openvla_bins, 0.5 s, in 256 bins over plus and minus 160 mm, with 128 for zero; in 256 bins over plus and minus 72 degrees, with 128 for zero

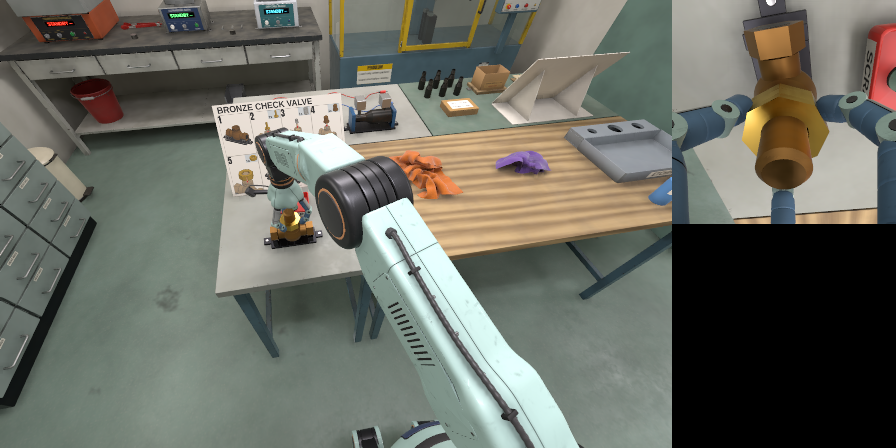R -134 -11 840, 1 64 77, 48 -67 56, 50, tips 0 -33 146, 29 18 146, -29 16 146. Camera 1534, 0 -63 -77

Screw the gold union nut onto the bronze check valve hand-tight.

128 128 128 128 177 187 64 128 128 128 128 129 128 127 127 129
